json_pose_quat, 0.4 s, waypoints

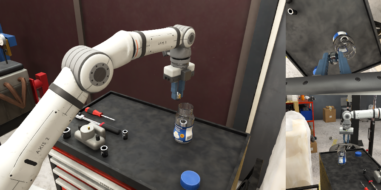R 328 621 1205, 0 0 -100, 56 83 0, 21. Camera 493 -155 1621, -32 82 -47, 93 37 0
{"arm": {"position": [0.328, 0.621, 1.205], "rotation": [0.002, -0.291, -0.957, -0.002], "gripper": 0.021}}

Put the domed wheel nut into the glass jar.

{"arm": {"position": [0.360, 0.645, 1.193], "rotation": [0.000, -0.251, -0.968, -0.002], "gripper": 0.000}}
